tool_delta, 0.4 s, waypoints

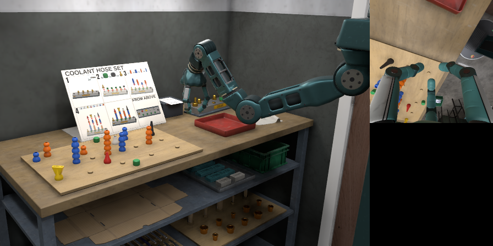R 38 401 1428, 0 100 0, 51 0 -86, 37, tips 0 -27 152, 24 14 152, -23 13 152. Base. Camera 548, 1 31 95, 100 -2 0

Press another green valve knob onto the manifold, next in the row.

R502499500500500500499t500500500i500500500m500500500 B501500547
